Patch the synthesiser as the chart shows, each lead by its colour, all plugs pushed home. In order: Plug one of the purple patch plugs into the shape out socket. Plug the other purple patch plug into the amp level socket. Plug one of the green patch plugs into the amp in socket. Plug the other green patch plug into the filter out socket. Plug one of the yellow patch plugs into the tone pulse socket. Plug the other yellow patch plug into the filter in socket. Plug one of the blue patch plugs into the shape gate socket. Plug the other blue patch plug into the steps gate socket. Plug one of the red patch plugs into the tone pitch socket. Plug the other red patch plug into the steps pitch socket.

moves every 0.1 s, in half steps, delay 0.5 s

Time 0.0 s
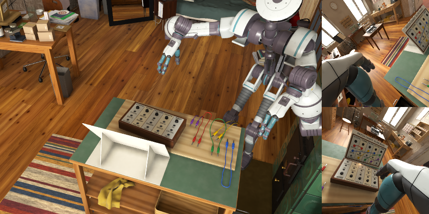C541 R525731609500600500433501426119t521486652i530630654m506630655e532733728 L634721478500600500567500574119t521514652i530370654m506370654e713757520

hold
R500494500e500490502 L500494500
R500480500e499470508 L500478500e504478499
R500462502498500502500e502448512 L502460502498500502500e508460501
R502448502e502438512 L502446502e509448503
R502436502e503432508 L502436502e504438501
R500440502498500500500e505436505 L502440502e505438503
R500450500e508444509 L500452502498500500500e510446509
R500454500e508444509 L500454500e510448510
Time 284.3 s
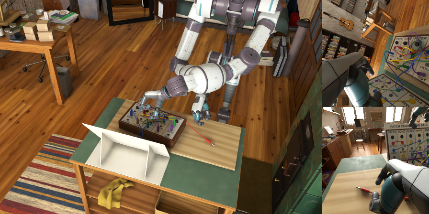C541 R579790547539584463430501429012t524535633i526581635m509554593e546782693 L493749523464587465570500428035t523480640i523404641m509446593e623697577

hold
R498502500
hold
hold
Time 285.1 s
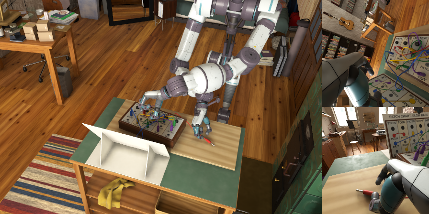C541 R579804537537583458425500434012t524535633i526581635m509554593e547780687 L493750523464587465570500428035t523480640i523404641m509446593e623697578

R507506495e486492488
R509504494e488492488
R509508494e496496490
R507508495
R507506495
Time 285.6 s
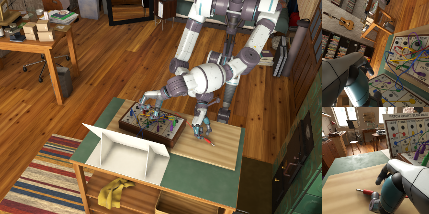C541 R580804537537583458425500434012t524535633i526581635m509554593e546780686 L493750523464587465570500428035t523480640i523404641m509446593e623697577

R509506494500502500500
R509506494
R507508495
R505510495
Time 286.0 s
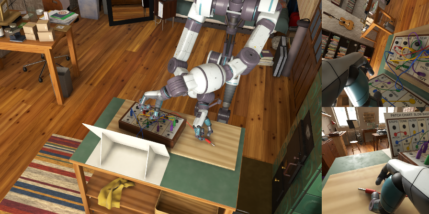C541 R581806536537583458425500434012t524535633i526581635m509554593e543779684 L493750523464587465570500428035t523480640i523404641m509446593e623698577

R505510495
R503508495
R503508495
R504510497
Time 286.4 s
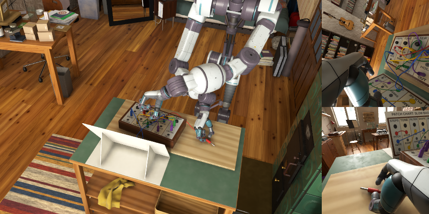C541 R583807534536583457424500435012t524535633i526581635m509554593e546779683 L493750523464587465570500428035t523480640i523404641m509446593e623697577

R502512500
R500512500
R500500500
hold
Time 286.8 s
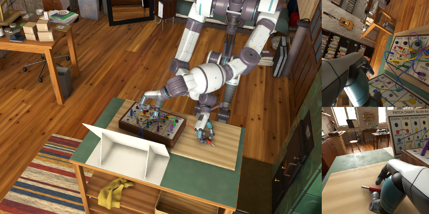C541 R584809533536583458424500435012t524535633i526581635m509554593e547779683 L493750523464587465570500428035t523480640i523404641m509446593e623697577

Rt499499501
hold
hold
hold
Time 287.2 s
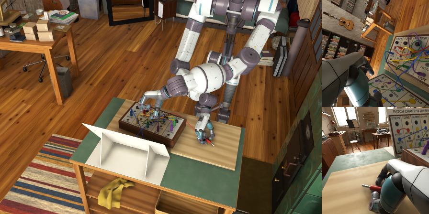C541 R585810533537583457424500435011t525536633i526581635m509554593e548779682 L493750523464587465570500428035t523480640i523404641m509446593e623697578

Rt500503500i500497500
Rt500505500i501495500
hold
R500500498i501495500
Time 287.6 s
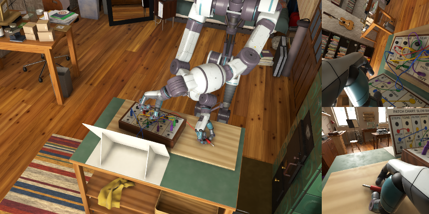C541 R585810533536583458424500435012t524535633i526581635m509554593e548779682 L493750523464587465570500428035t523480640i523404641m509446593e623697577

Ri500495500
Rt499502500i500495500
Rt499503500i500495500
Rt500504500i500501500
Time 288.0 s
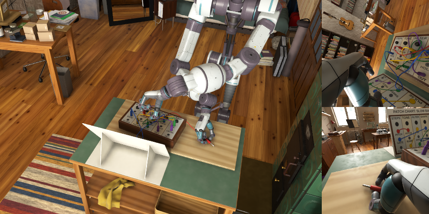C541 R585810533536583458424500435008t525537633i526579635m509554593e548779682 L493750523464587465570500428035t523480640i523404641m509446593e623697577

Rt500501499i500499499m500500499
Rt501503498i501497498m500500497
Rt500504497i501493497m500499496
Rt501503498i501495498m500499496
